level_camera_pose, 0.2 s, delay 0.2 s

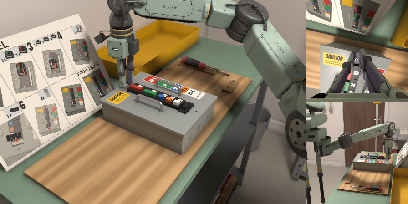R -87 442 769, 0 100 0, 37 0 93, 12. Base. Camera 548, 0 56 83, 100 0 0
R478611442500600500537500593012 B500500500

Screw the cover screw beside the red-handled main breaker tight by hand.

R478611441500600500449500586013
